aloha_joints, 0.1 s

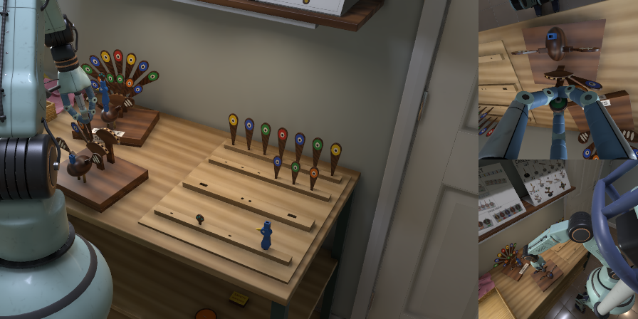R joints -37 32 98 -16 53 -5, 417 263 201, 2 -20 -98, 61 78 -15, 0, tips 0 -7 145, 6 1 145, -8 6 147. Torso joints 314. Base. Camera -496 -694 919, 74 38 -56, 47 -88 3
[-0.646, 0.567, 1.713, -0.280, 0.922, -0.079, 0.00, 0.000, -0.007, 0.145, 0.006, 0.001, 0.145, -0.008, 0.006, 0.147, 0.314, 0.000, 0.000, 0.000]

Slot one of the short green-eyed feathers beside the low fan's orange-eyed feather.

[-0.644, 0.578, 1.703, -0.279, 0.921, -0.077, 0.17, 0.000, 0.013, 0.132, -0.020, -0.012, 0.123, 0.020, -0.012, 0.123, 0.314, 0.000, 0.000, 0.000]
